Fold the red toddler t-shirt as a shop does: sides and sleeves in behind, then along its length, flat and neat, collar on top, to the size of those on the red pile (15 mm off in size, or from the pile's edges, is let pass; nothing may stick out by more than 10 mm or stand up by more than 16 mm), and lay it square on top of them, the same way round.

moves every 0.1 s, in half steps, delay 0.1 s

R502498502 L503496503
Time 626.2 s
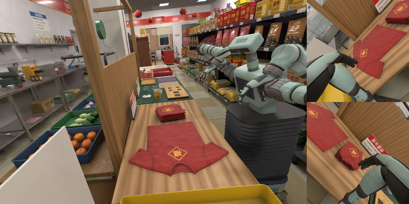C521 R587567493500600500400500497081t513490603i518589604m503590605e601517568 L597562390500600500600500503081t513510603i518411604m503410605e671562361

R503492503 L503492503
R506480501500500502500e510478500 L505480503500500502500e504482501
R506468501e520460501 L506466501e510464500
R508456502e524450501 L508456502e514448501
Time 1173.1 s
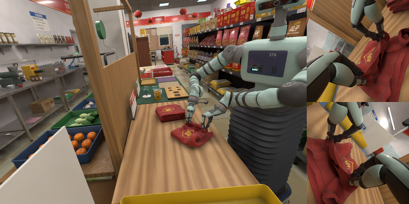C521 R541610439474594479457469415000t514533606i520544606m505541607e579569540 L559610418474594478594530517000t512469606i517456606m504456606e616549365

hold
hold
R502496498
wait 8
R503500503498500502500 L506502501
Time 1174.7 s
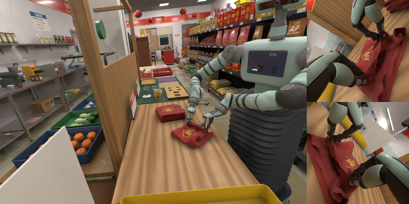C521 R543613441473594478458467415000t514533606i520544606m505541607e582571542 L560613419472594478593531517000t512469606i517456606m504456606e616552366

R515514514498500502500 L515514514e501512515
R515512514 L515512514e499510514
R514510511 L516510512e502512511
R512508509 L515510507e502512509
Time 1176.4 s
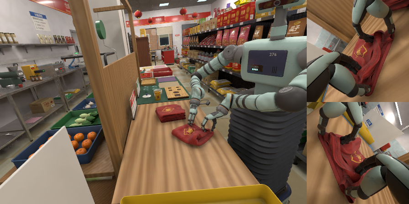C521 R547616446482597486455479413041t513513605i517567605m503566605e581567544 L565616424482597485596521519040t513487604i518434605m503434605e617554367

R504494501506500493500 L502494498506500493500
R502494498505500495500 L502496498503500495500
R502496498503500495500 L502496498503500497500
hold
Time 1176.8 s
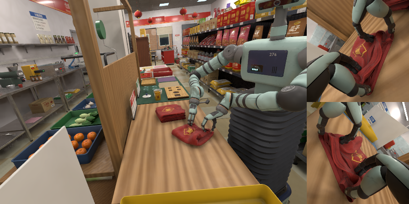C521 R547616446486598489454484413040t513513605i518566605m503565605e578565543 L565616424486598489597516520040t513487605i518434606m503434605e617552366

hold
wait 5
R500500498502500498500 L500500498503500497500
R497502495505500495500 L497502495506500493500
R495504493506500493500 L495504495506500493500
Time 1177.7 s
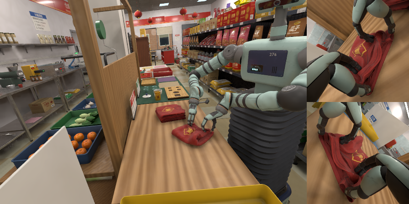C521 R547617446489599491454487412040t513513605i518566605m503565605e577565541 L565617423489599490597513520040t513487605i518434606m503434605e617552365

R497502495506500493500 L497504495508500494500
R503504503506500493500 L506504499508500492500e497492495
R511502507505500495500 L513502505506500493500
R514500509503500497500 L517500508503500497500
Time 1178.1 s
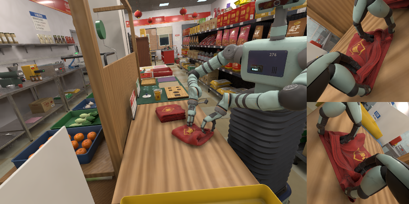C521 R547618446494600495453493412040t513513605i518566605m503565605e575563540 L566618424494600496598506520040t513487605i518434606m503434605e617551364

R514498511503500497500 L516498510502500498500
R516498512 L516498510
R516496510 L516498510500500498500
R514496509 L516498510
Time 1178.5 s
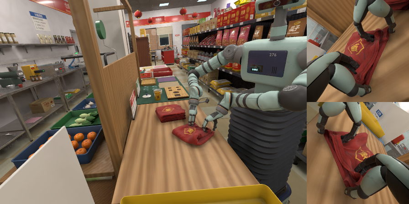C521 R550618449495600496453494412040t513513605i518566605m503565605e576563542 L569618426495600496598505520040t513487605i518434606m503434605e617552365

R514498509 L516496510500500498500
R514498509502500498500 L515496507
R514496509 L513496507
R511496505 L511498507
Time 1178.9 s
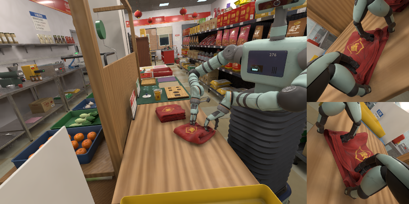C521 R553618451496600497453496412040t513513605i518566605m503565605e577562544 L571618428496600497598504521040t513487605i518434606m503434605e617553366

R510498502 L509498504
R506498501
hold
hold
L497488497
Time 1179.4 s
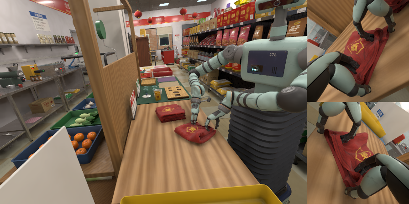C521 R553618452496600497453496412040t513513605i518566605m503565605e578562545 L572618428496600496598504521040t513487605i518434606m503434605e617553366

L491478494502500500500
L492464488502502502500e495472485
L496454481500508502500
L499456477498516502500
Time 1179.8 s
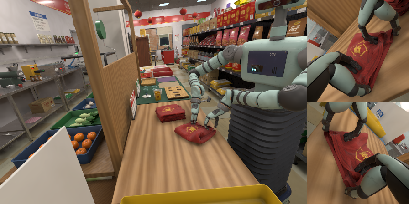C521 R553618452496600497453496412040t513513605i518566605m503565605e578563545 L570613427495600497598505519040t513487605i518434606m503434605e617548362

L502466474497522503500
L503478468499524504500
L505486462501522504500
L505490460503522505500
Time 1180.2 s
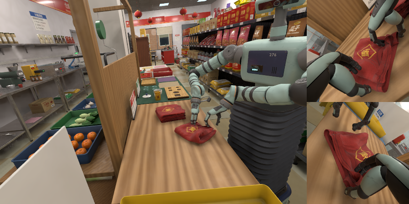C521 R553618452496600497453496412040t513513605i518566605m503565605e578562545 L570607421492600497600508503040t513487605i518434606m503434605e621542353

L505492458503522505500
L505492458503522505500
L505494458503522505500e534472461
L504494458503522505500e533472464
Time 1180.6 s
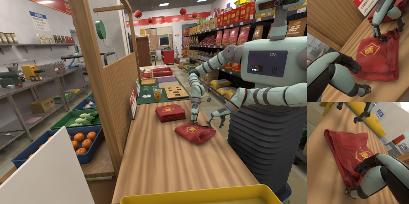C521 R554618451496600497453496412040t513513605i518566605m503565605e578562545 L571605412488599501598512486040t513487605i518434606m503434605e629537343

L503496462503522503500
L504498466503522503500
L503496470503520505500
L502498472503520505500
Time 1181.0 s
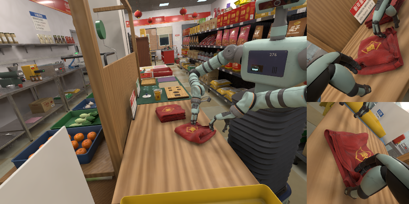C521 R554618451496600497453496412040t513513605i518566605m503565605e578562545 L571605404486599505594515470040t513487605i518434606m503434605e635533337

L500500475503522505500
L497504477503522507500
L495506478503522507500
L491510477503522505500
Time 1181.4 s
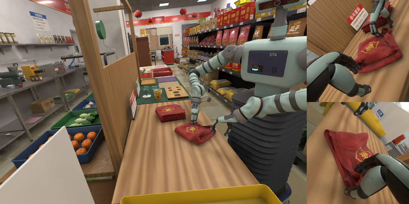C521 R554618451496600497453496412040t513513605i518566605m503565605e578562545 L570606398483598510587520456040t513487605i518434606m503434605e639531334

L488512479503522505500
L488514481503520505500
L486514482503520505500
L485516484505522505500
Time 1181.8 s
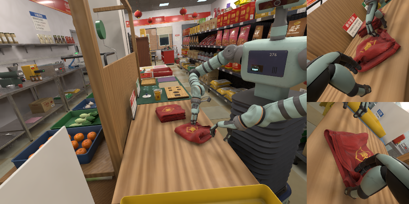C521 R554618451496600497453496412040t513513605i518566605m503565605e578562545 L567609394481597515578524443040t513487605i518434606m503434605e638530335

L483518484505522505500
L482520488505520505500
L484518490503516505500
L489514493503514503500
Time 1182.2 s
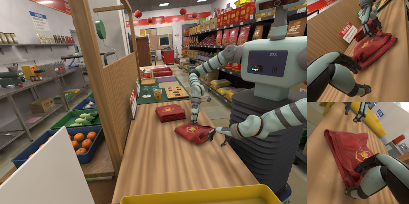C521 R554618451496600497453496412040t513513605i518566605m503565605e578562545 L563614391480596521567529432040t513487605i518434606m503434605e634533338

L493508496502510502500
hold
hold
hold
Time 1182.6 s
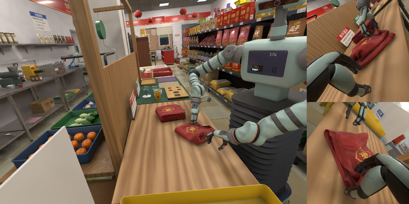C521 R554618451496600497453496412040t513513605i518566605m503565605e578562545 L561616390480595523563531428040t513487605i518434606m503434605e633534339

hold
Lt508496500i500494500m500498500
Lt531480496i501478497m500486502
Lt544461483i503462489m500464499
Lt536447469i504458481m501449487
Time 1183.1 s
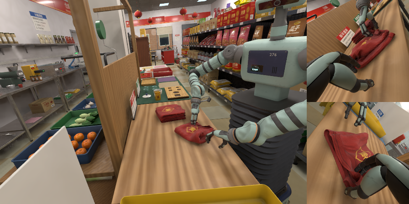C521 R554618451496600497453496412040t513513605i518566605m503565605e578562545 L561616390480595523563531428042t542471602i519413603m503419608e633534339

Lt506443462i503470483m501458483
Lt490460472
Lt485479486i501493493m500491493
Lt491494497i501496496m500493493
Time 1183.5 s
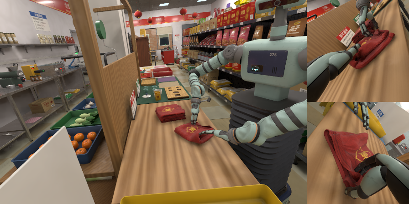C521 R554618451496600497453496412040t513513605i518566605m503565605e578562545 L561616390480595523563531428022t551415564i522383586m504377591e633534339

Lt496498499i501496495m500494494
Lt498499500i500498497
Lt499499499
L498498502502502500500i500501500
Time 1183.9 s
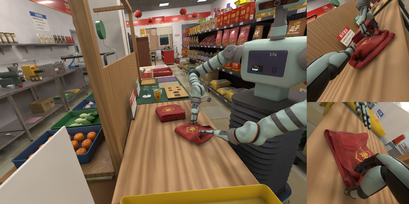C521 R554618451496600497453496412040t513513605i518566605m503565605e578562545 L561616390480595523563531428024t547413563i522381584m504371586e633534339

L493498505i500501500
L488500508502502502500i500497497
L483500511502504502500
L481502512502504502500
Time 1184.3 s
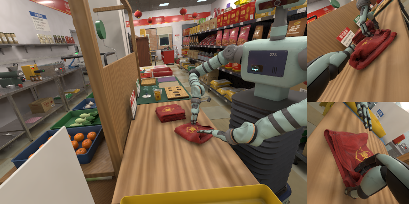C521 R554618451496600497453496412040t513513605i518566605m503565605e578562545 L558616392480595525561532427024t546412562i522381584m504371586e630535341

L481504512502502502500i500500499
L485506511503502503500i500500499
L490510508
L493514505502500502500i500501500
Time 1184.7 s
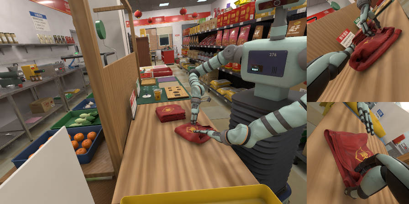C521 R554618451496600497453496412040t513513605i518566605m503565605e578562545 L554619394479594527559535427023t546413562i522382585m504371586e628539344

L495520503501500504500i501497496
L497524505502500502500
L497526503
L500524502
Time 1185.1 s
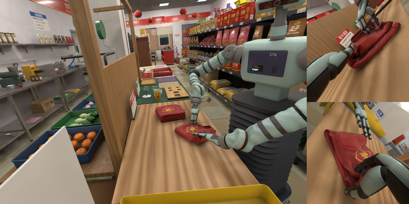C521 R554618451496600497453496412040t513513605i518566605m503565605e578562545 L553624395478593528559536427023t546413562i522382584m504371586e627544347

L500520502i500501500
L500516502
L502510502i500497497
L502504500i500496495
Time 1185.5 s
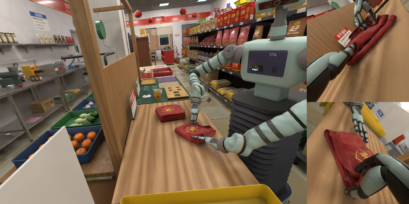C521 R554618451496600497453496412040t513513605i518566605m503565605e578562545 L553628395478593528559536427023t546413562i522383586m504371586e627548349

Li500495494
L502498498i500500499
hold
hold
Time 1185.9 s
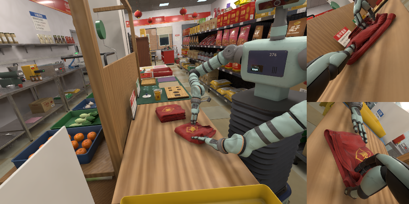C521 R554618451496600497453496412040t513513605i518566605m503565605e578562545 L553629395478593528559536427023t546413562i522382585m504371585e627548349

L502498500i500497496
L502502500i500496494
L502504500i500495493
L502504500i500499497
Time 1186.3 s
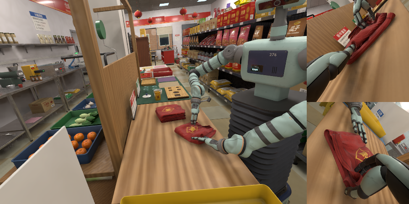C521 R554618451496600497453496412040t513513605i518566605m503565605e578562545 L553630395478593528559536427024t546413562i522381583m504371585e627549350

L504504501i500499497
L504504499i501499496
L502504498
L502504500i501498494
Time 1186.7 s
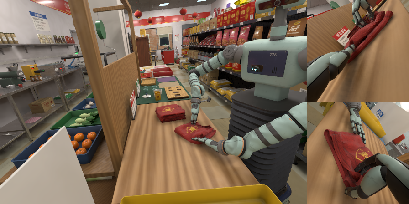C521 R554618451496600497453496412040t513513605i518566605m503565605e578562545 L553631395478593528559536427025t546413562i523380581m504371585e627550350

L502502500
L502502498i500497495m500501501
L502502498i500500502
L502502500i500502505
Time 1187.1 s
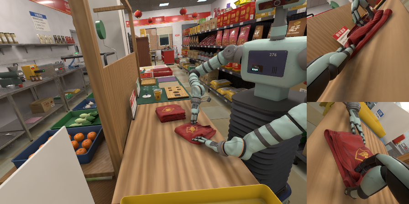C521 R554618451496600497453496412040t513513605i518566605m503565605e578562545 L553632395478593528559536427026t546413562i523377575m504370584e627551351

L504504501m500502502
hold
L502500498500500500500i500503504m500503503
Lm500503504
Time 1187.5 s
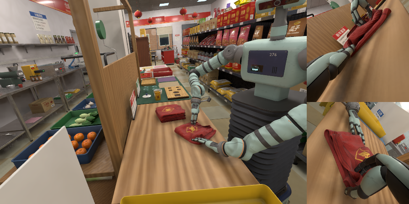C521 R554618451496600497453496412040t513513605i518566605m503565605e578562545 L553633395477593529558537428026t546413562i523378579m504370584e627552351

L502500500i500503505
Lm500503504
Li499504505
Lm500504504
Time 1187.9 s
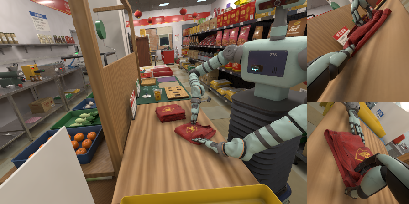C521 R554618451496600497453496412040t513513605i518566605m503565605e578562545 L553633395477593529558537428025t546413562i522379581m504371585e627552351

hold
hold
Li500504504
Lm500503504
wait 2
R500500498 L500502498i500504505
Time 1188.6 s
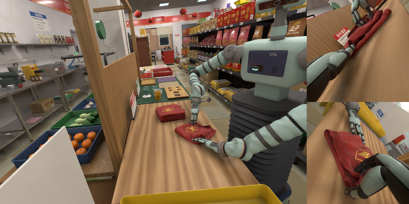C521 R554618451496600497453496412040t513513605i518566605m503565605e578562545 L553633395477593529558537428025t546413562i522379581m503371585e627552351

R498502498 L499504496
R495500495 L495504493i500505505
R492500492 L492504492m500504504
R490498491 L490504490i498505505m499504504
